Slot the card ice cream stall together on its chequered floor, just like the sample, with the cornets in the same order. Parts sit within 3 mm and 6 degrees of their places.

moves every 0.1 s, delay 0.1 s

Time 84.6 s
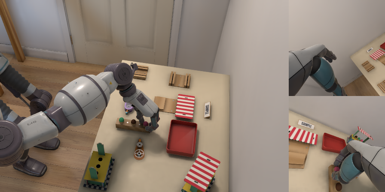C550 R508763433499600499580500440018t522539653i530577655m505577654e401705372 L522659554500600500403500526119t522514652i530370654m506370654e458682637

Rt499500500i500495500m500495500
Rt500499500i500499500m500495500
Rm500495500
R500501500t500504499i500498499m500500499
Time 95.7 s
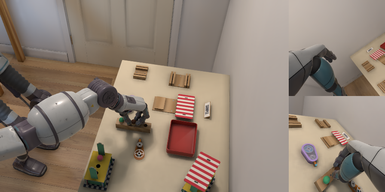C550 R495763436499600499596501528013t521541654i530573655m506573655e380700359 L522659554500600500403500526119t522514652i530370654m506370654e459682637

R500486500
R500483500
R500475500e501487497
R499468498e500484496
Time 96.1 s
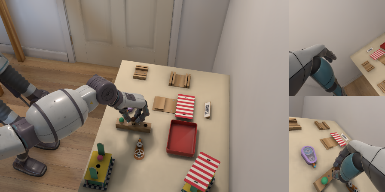C550 R495758436500600499596501528013t521541654i530573655m506573655e380698358 L522659554500600500403500526119t522514652i530370654m506370654e459682637

R497458493500501500500e496480493
R493455486501502500500e490480491
R488456476500504500500e482478488
R483463467500505501500
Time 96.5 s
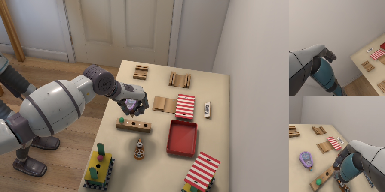C550 R494742433500600499596500527013t521541654i530573655m506573655e378691356 L523659554500600500403500526119t522514652i530370654m506370654e458682637

R478474459500506501500
R476482455500506500500
R475489453500507500500
R475491452500507501500e454485488
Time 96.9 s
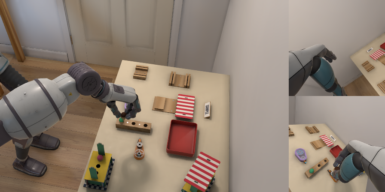C550 R485730418500600499598500519013t521541654i530573655m506573655e364684350 L522659554500600500403500526119t522514652i530370654m506370654e458682637

R474493452500507501500e456484491
R475492452500507501500e455484492
R475493452500507501500
R475492452500507500500
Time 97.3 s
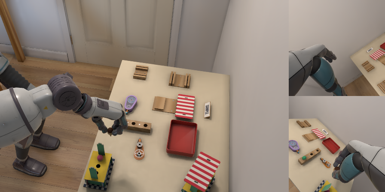C550 R475727398500600499600500509013t521541654i530573655m506573655e346678346 L522659554500600500403500526119t522514652i530370654m506370654e458682637

R476496455500507500500
R479500461500506501500
R486509475
R494514488
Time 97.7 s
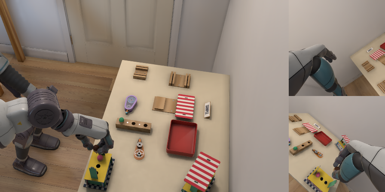C550 R465725380500600500600500500013t521541654i530573655m506573655e330673345 L522659554500600500403500526119t522514652i530370654m506370654e459682637

R499511497500501500500
hold
hold
hold
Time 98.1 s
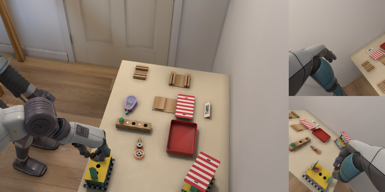C550 R463728377499600500600501498013t521541654i530573655m506573655e328673345 L523659554500600500403500526119t522514652i530370654m506370654e459682637

R500510500
R500521501
R500534501499500500500
R500539500
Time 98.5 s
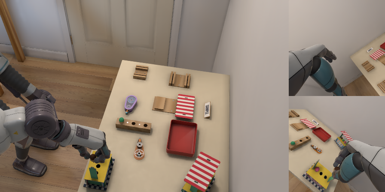C550 R463732377499600500600501498013t521541654i530573655m506573655e328674345 L522659554500600500403500526119t522514652i530370654m506370654e459682637

R499539500
R499534500
R500529500
R500525501e503502500
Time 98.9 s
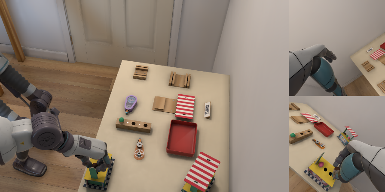C550 R463747377499600499600501498013t521541654i530573655m506573655e329677345 L522659554500600500403500526119t522514652i530370654m506370654e459682637

R500518501
R500510500
R499506500
hold
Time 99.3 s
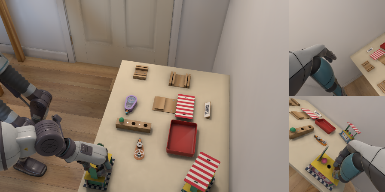C550 R463755377499600499600501498013t521541654i530573655m506573655e330678345 L522659554500600500403500526119t522514652i530370654m506370654e458681637

hold
hold
Rt500502499i500498499m500499499
Rt499500500i500499500m500499500
Rt500499500i500501500m500501500
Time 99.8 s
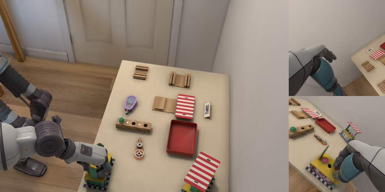C550 R463756377499600499600501498013t521540654i530573655m506573655e330678345 L522659554500600500403500526119t522514652i530370654m506370654e458681637

hold
Rt500499500i500502500m500502500
Ri500502500m500502500
Rt500496500i500505500m500505500
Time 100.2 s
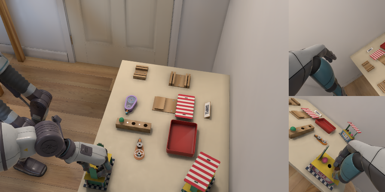C550 R463756377499600499600501498016t521539654i530575655m506575655e330678345 L522659554500600500403500526119t522514652i530370654m506370654e458681637

Ri500506500m500505500
Rt501498500i500504500
Ri500501499
hold
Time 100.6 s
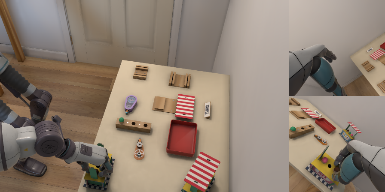C550 R463756377499600499600501498025t521535654i530580655m506580655e330678345 L522659554500600500403500526119t522514652i530370654m506370654e458681637

hold
Rt500501499
Rm500499499
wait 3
R500491500
R500480500
R501466500
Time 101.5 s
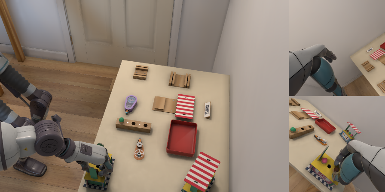C550 R463754377499600499600500498023t521537653i530580654m506579654e330678345 L523659554500600500403500526119t522514652i530370654m506370654e458682637

R501458503t500499500m500501500
R504456513500501500500
R508462524500502500500
R512479538500503500500
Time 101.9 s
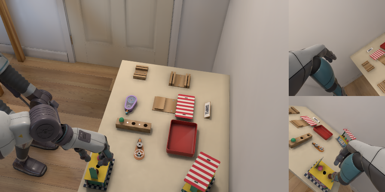C550 R464737380500600499600500497024t521536653i530580654m506580654e329675345 L522659554500600500403500526119t522514652i530370654m506370654e458681637

R516494546500504500500
R517504550500504501500e540513502
R517507550500504501500e543513504
R517508550500504500500e544515506
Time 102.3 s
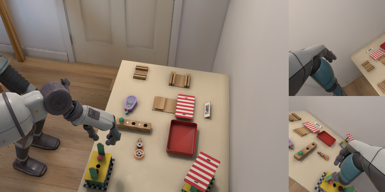C550 R470735399499600499600500492024t521536653i530580654m506580654e341679346 L522659554500600500403500526119t522514652i530370654m506370654e458681637

R516508551500504500500e545517508
R516507550500504500500e547518511
R517507549500504500500e548518514
R516511549500504500500e547520516
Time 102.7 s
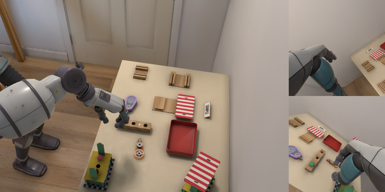C550 R477738419500600499599500486024t521536653i530580654m506580654e360685349 L522659554500600500403500526119t522514652i530370654m506370654e459681637

R515515546500504500500e545519518
R512524537500503500500e535520517
R509531525500502500500e522519513
R503531512
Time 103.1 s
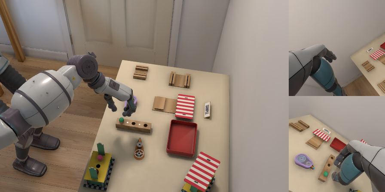C550 R483745436499600499598501481024t521536653i530580654m506580654e378693356 L523659554500600500403500526119t522514652i530370654m506370654e459681637

R501521504
R500511500
hold
hold
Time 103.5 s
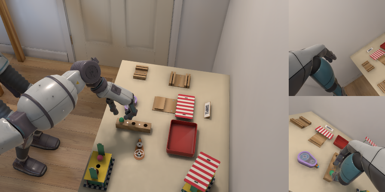C550 R484753438499600499598501480024t521536653i530580654m506580654e380698358 L522659554500600500403500526119t522514652i530370654m506370654e458682637

hold
R499511500
R499521501
R499526501
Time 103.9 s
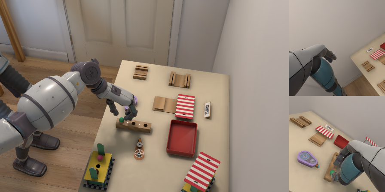C550 R483756438499600499598501480024t521536653i530580654m506580654e380699358 L522659554500600500403500526119t522514652i530370654m506370654e458682637

R501520500500500499500
R500513500
hold
hold
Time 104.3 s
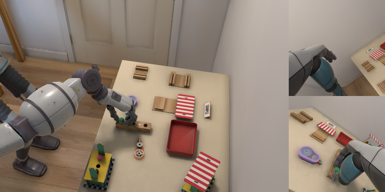C550 R484763439500600499598500480024t521536653i530580654m506580654e379703359 L522659554500600500403500526119t522514652i530370654m506370654e458682637

Rt500501500i500499500m500499500
Rt500504500i500496500m500496500
hold
Rt500504500i500496500m500496500
Rt500503500i500496500m500496500
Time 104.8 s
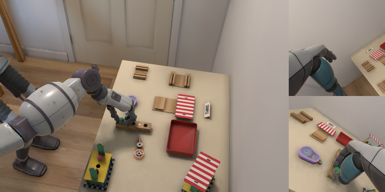C550 R483763439500600499598500480018t521539653i530577654m506577654e379703359 L522659554500600500403500526119t522514652i530370654m506370654e458682637

Rt500503500i500496500m500496500
Rt500498500i500495500m500496500
Rt500499500i500499500m500501500
Rt500504499i500499499m500501500
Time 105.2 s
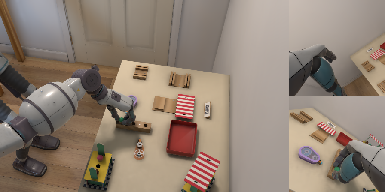C550 R483763439500600499598500480013t521539653i530573655m506573654e379703359 L522659554500600500403500526119t522514652i530370654m506370654e458682637

hold
Rm500499500
hold
hold
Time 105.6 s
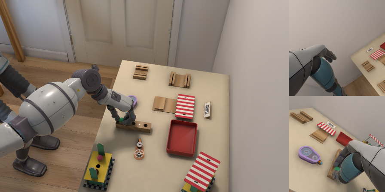C550 R483763439500600499598500480013t521541653i530574654m506574655e379703359 L522659554500600500403500526119t522514652i530370654m506370654e458682637

R500499500
R500497499e501495499
R500494499
R500491500
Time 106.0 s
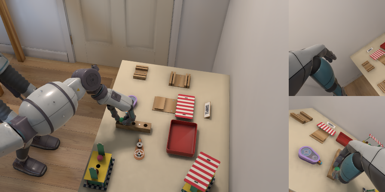C550 R483762438500600499598500480013t521541653i530573654m506574655e379703359 L522659554500600500403500526119t522514652i530370654m506370654e458682637

R500487501
R500482500t500501500i500498500m500499499
R500475499
R499467498
